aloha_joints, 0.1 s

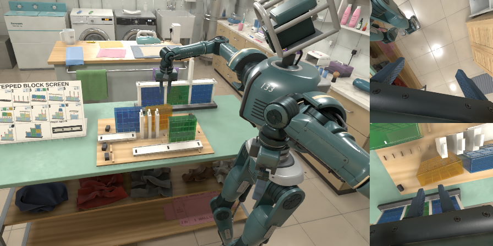R joints 65 93 -69 110 -98 88 -74, 346 -503 253, 0 -14 -99, 100 2 0, 29. L joints 123 89 -95 144 -65 106 -156, 238 302 373, 0 -1 -100, 57 82 -1, 110. Torso joints 482. Base. Camera 588 738 855, -24 -81 -53, -97 24 7
[2.153, 1.548, -1.651, 2.510, -1.142, 1.844, -2.721, 1.00, 1.134, 1.628, -1.212, 1.913, -1.711, 1.531, -1.289, 0.27, 0.482, 0.000, 0.000, 0.000]

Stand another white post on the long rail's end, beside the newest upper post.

[2.153, 1.548, -1.651, 2.510, -1.142, 1.844, -2.721, 1.00, 1.102, 1.501, -1.227, 1.892, -1.773, 1.515, -1.187, 0.27, 0.482, 0.000, 0.000, 0.000]
